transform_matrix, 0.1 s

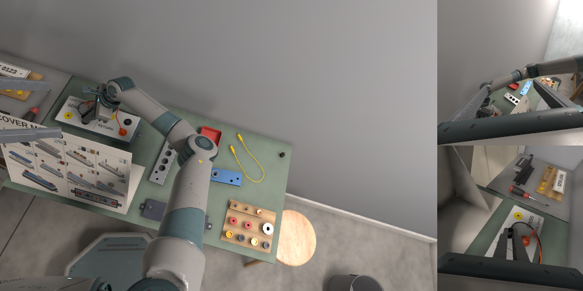R 659 86 72, -3 63 -78, 100 6 0, 12. L 479 23 451, 33 -85 -42, -90 -41 13, 128. Base. Camera 183 -261 983, 38 -17 -91, -2 -98 18
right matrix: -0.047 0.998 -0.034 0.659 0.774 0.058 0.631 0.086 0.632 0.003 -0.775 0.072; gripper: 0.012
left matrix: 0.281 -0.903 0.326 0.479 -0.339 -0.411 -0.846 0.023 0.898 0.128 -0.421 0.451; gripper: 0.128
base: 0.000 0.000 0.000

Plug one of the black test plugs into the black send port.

right matrix: -0.046 0.998 -0.035 0.659 0.776 0.058 0.628 0.086 0.629 0.002 -0.777 0.062; gripper: 0.000
left matrix: 0.281 -0.903 0.326 0.479 -0.339 -0.411 -0.846 0.023 0.898 0.127 -0.421 0.451
